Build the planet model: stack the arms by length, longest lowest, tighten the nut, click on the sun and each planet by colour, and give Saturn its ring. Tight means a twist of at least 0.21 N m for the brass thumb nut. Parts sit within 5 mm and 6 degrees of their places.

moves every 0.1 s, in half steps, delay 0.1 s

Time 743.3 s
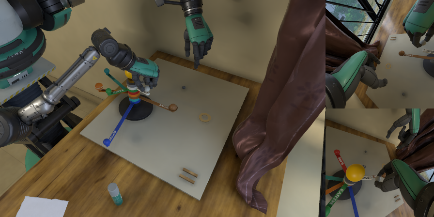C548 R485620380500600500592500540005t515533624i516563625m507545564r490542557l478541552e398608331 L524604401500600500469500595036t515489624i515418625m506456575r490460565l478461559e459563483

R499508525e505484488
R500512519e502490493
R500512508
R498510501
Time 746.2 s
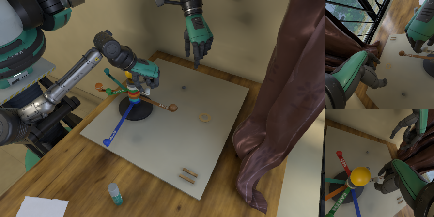C548 R485623384500600500592500540013t515527624i515567625m507543573r490541564l478540557e398606330 L524604401500600500469500595036t515489624i515418625m506456575r490460565l478461559e459563483

Rr500499501
Rt500502500i500498500r500499501l501499502
Rt500505500i500496500r500499501
hold
Rt500504500i500496500
Rt500504500i500496500
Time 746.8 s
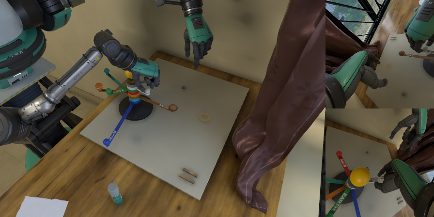C548 R485623384500600500592500540007t515531624i515563625m507544574r490540566l479539560e398606330 L524604401500600500469500595036t515489624i515418625m506456575r490460565l478461559e459563483

Rt500504500i500496500
Rt500504500i500496500
Rt500504500i501496500
Rt500504500
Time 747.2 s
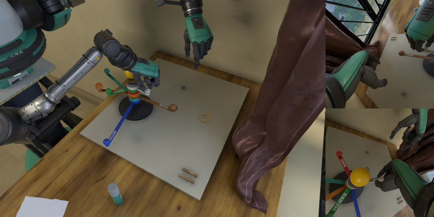C548 R485623384500600500592500540001t515535624i516559626m507544574r490540566l479539560e398606330 L524604401500600500469500595036t515489624i515418625m506456575r490460565l478461559e459563483

Rt501504499i501496499
Rt501506497i501493497m500500498r500501498l500500498
Rm500500497r500500497
Rt500506498i501493498m500500497r500500497l500500497
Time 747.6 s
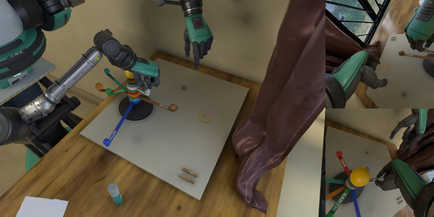C548 R485623384500600500592500540000t516539623i517555624m507544573r490541565l479539559e399606330 L524604401500600500469500595036t515489624i515418625m506456575r490460565l478461559e459563483

Rm500500497r500500497
Rm500500497l501501498
Rr500501498
Rl500501499
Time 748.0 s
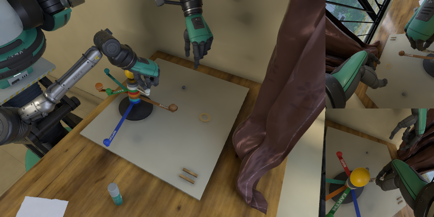C548 R485622384500600500592500540000t515540623i517553624m507544569r490540562l479540556e399606330 L524604401500600500469500595036t515489624i515418625m506456575r490460565l478461559e459563483

hold
R500506500m500500501
R500508500r500500501l500499501
R500512500
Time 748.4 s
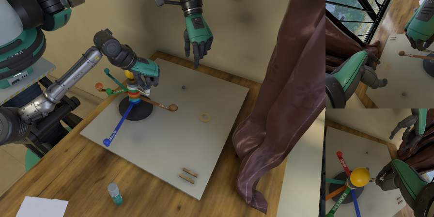C548 R485623384500600500592500540000t515540623i517553624m507544569r490541561l478540555e398606330 L524604401500600500469500595036t515489624i515418625m506456575r490460565l478461559e459563483

R499516498
R499522498m500500501r500500501
R499528498
R499532498
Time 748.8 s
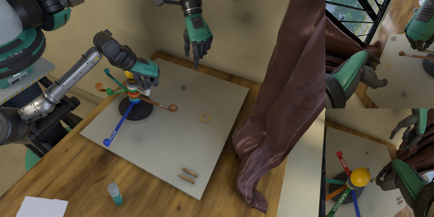C548 R485623384501600500592499540000t515540623i517553624m507544570r490541562l478539556e398607330 L523604401500600500469500595036t515489624i515418625m506456575r490460565l478461559e459563483

R501534497
R501536497
hold
hold
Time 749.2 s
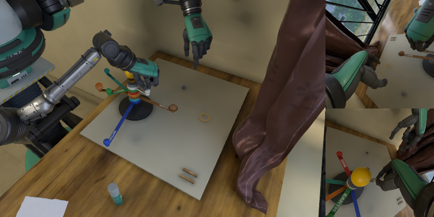C548 R485623384502600501592498540000t515540623i517554624m507544570r490541562l478539556e398607330 L523604401500600500469500595036t515489624i515418625m506456575r490460565l478461559e459563483

R501518497 L504520511500506500500t500493500i500506500
R501502497 L504542526500514500500t500488500i500511500
R501500497t501499500i500501500m499500501r500500501l501500501 L501572544501522502500t500488500i500512500
R499494496500498500500t500496501i499504501m499500503r500500502l501500502 L498588555501530502500t500490500i500510500
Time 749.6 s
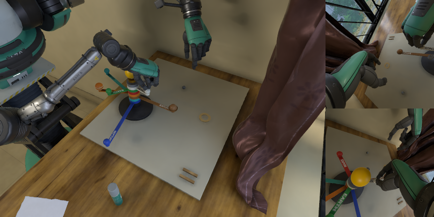C548 R485623384500600500592500540000t515540623i517553624m507544570r490541562l478539556e399606330 L524610405500600500475500597024t515480624i515426625m506456575r490460565l478461559e459567486

R491470484500496500500t500488501i498512501m500500502 L494596561500534500500t500498500i500504500m500500499e496532516
R483446465500492500500t499482501i498517501m500500502r500500502l500500502 L494598561500534500500t501488497i502514496m500500497r500500498l501500498e495530512
R470456436500488500500t500480501i499519501m500500502 L495598558500534500500t500499500i500502500m499500500r500500501l501500500e503534501
R458486412500486500500t500482500i500518500 L495596552500532500500t500495499i500505499m500500501r499500500e505532494
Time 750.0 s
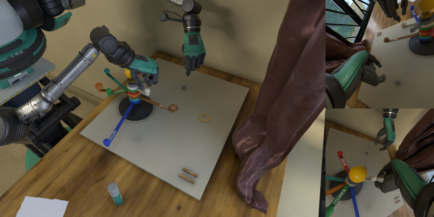C548 R483616379500600500590500544015t515526624i515567625m506544573r490541565l479539559e397604325 L523630417500600500499500600007t516470623i516439624m506456573r490460565l479461558e458574488

R453510402500484500500r500499501l500500501 L496574535500524500500t501486496i502514496m500500498r500499498l500499499
R452518400500484500500t500494500 L499548517500516500500t500500501i499500500m500500501r500500501l500500501
R453524402501484502500 L498524507t499506502i498492502m500500501
R453528402501482502500 Li498488503
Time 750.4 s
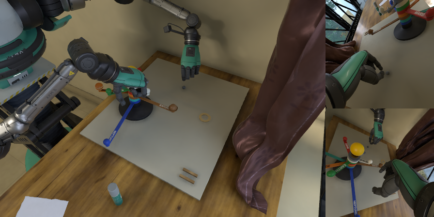C548 R473617359501600500584499554036t515512624i515582625m506544575r490540566l479539560e385609313 L523644423500600500515500599000t516465623i516443623m506457573r490460565l479461559e459579486

R455528407501482502500
R457526415500486500500
R467520435500490500500
R478514457499492503500 L500500500
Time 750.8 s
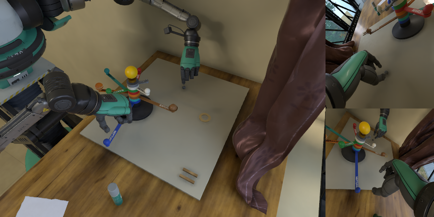C548 R464622342501600500578499562037t515511624i515582625m506544575r490540566l479539560e375612306 L522645424500600500515500599011t515472624i515435625m506456574r490460566l479461560e459578486

R492506480499496503500
R498502494
hold
hold
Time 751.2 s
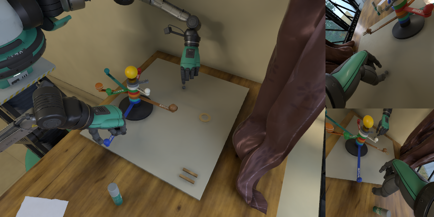C548 R462624336500600500576500565037t515511624i515582625m506544575r490540566l479539560e372612304 L523645424500600500515500599012t515472624i515434625m506456574r490460566l479461560e459578486

hold
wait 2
L501512497500502500500
L503524495
L503534497
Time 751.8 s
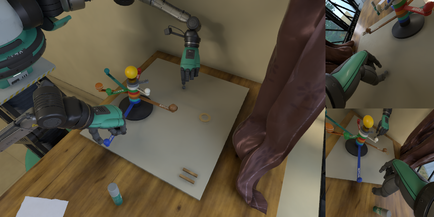C548 R461624336500600500576500565037t515511624i515582625m506544575r490540566l479539560e372612304 L523647423500600500516500599012t515472624i515434625m506456574r490460566l479461560e460580485

L500538500
L498530501
L498520501t500497500i500502500
L500510500t500495500i500504500
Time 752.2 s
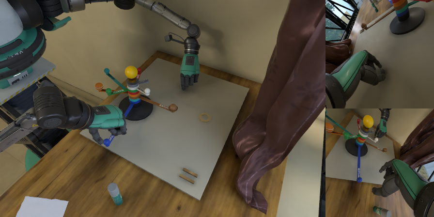C548 R462624336500600500576500565037t515511624i515582625m506544575r490540566l479539560e372612304 L523654423500600500515500599011t515471624i515435625m506456574r490460566l479461560e460582484

hold
Lt500496500i500504500
L500500500t500496500i500504500
Lt500496500i500505500
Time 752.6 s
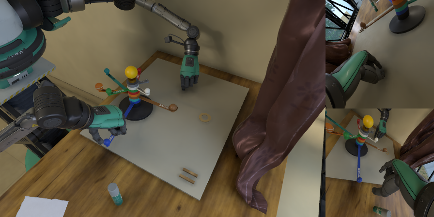C548 R462624336500600500576500565037t515511624i515582625m506544575r490540566l479539560e372612304 L523654423500600500516500599004t515467624i515439626m506456574r490460566l479461560e460582483

Lt500498499i500503499r500500499
Lt501495498i501505498m500500497r500500497l500500498
hold
Lt501493498i501506498m500500497r500500497l501500497
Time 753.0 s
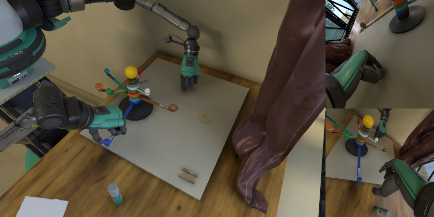C548 R462624336500600500576500565037t515511624i515582625m506544575r490540566l479539560e372612304 L523654423500600500516500599003t515466624i516440625m506456572r490460564l479461558e460582483

Lm500500497r500500497
Lt500494499i501506499m500500497r500500497l501500497
Lm500500497
L500498500
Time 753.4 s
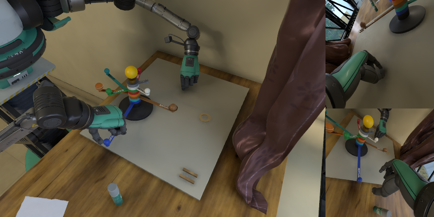C548 R462624336500600500576500565037t515511624i515582625m506544575r490540566l479539560e372612304 L523654423500600500516500599003t515466624i516440626m507456568r491460561l479461555e460582483

L500486500m500500498r499499499l500499499
L497470499
L489444491500504500500
L476424482500508500500r500499499l500499499e495466516
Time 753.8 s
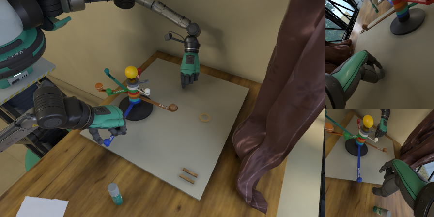C548 R462624336500600500576500565037t515511624i515582625m506544575r490540566l479539560e372612304 L523650423500600500516500599003t515466624i516440626m507456567r490459560l479460554e460581484

L458418471500510500500
L441424460500510500500
L433432452500512500500
L428436449499512503500
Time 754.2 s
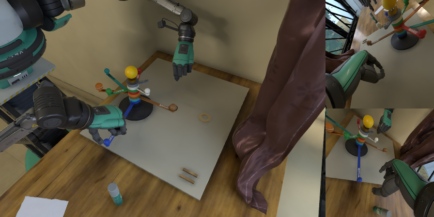C548 R462624336500600500576500565037t515511624i515582625m506544575r490540566l479539560e372612304 L511632415501600500524499597003t515466624i516440626m507456567r490459559l478459553e457574490

L425440448499512503500
L425442448500512500500
L428446449500512500500e498480501
L433452454499512503500e501478496
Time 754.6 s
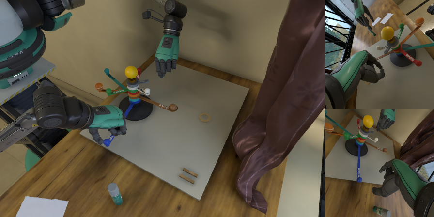C548 R462624336500600500576500565037t515511624i515582625m506544575r490540566l479539560e372612304 L495620404501600500533499595003t515466624i516440626m507456567r490459559l478459553e456571492

L447464464499508503500
L466476477501506502500
L484488488
R500500500
